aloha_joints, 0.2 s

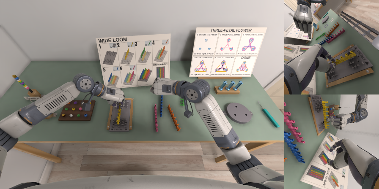R joints 16 24 -23 117 45 -60 -78, 548 -82 143, 79 7 -62, -9 100 0, 14, tips 14 31 124, 21 75 126, 6 43 66, -9 40 59, -19 33 62. L joints 40 45 -54 103 84 -61 -47, 476 118 65, 5 -7 -100, -7 99 -8, 0, tips 15 -37 124, 17 -54 126, 7 -45 63, -10 -43 56, -21 -42 52. Torso joints 709. Base. Head 0 53. Camera 124 0 633, 61 0 -80, 0 -100 0
[0.693, 0.790, -0.942, 1.801, 1.469, -1.067, -0.826, 0.00, 0.015, -0.037, 0.124, 0.017, -0.054, 0.126, 0.007, -0.045, 0.063, -0.010, -0.043, 0.056, -0.021, -0.042, 0.052, 0.277, 0.418, -0.405, 2.048, 0.793, -1.050, -1.362, 0.14, 0.014, 0.031, 0.124, 0.021, 0.075, 0.126, 0.006, 0.043, 0.066, -0.009, 0.040, 0.059, -0.019, 0.033, 0.062, 0.709, 0.000, 0.000, 0.000, 0.000, 0.921]

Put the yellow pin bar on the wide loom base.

[0.671, 0.785, -0.949, 1.789, 1.447, -1.040, -0.825, 0.00, 0.016, -0.045, 0.122, 0.018, -0.045, 0.123, 0.007, -0.045, 0.063, -0.010, -0.043, 0.055, -0.021, -0.042, 0.052, 0.277, 0.418, -0.405, 2.048, 0.793, -1.050, -1.362, 0.14, 0.014, 0.031, 0.124, 0.021, 0.075, 0.126, 0.006, 0.043, 0.066, -0.009, 0.040, 0.059, -0.019, 0.034, 0.062, 0.709, 0.000, 0.000, 0.000, 0.000, 0.921]
